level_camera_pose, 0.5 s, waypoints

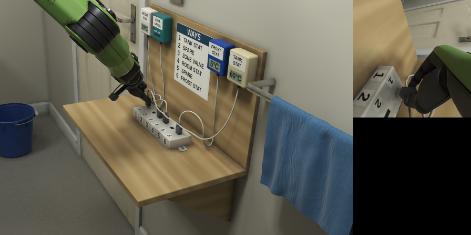R -67 556 1284, 60 74 32, -49 2 87, 3, tips 14 35 123, 16 61 125, 7 45 64, -10 43 57. Camera 621, 2 43 90, 100 -6 0
R483639571560574532451502587003t500500500i500500500m500500500r500500500

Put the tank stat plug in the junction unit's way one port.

R484643569557577530456498590000t506535482i507465481m500500499r500500499
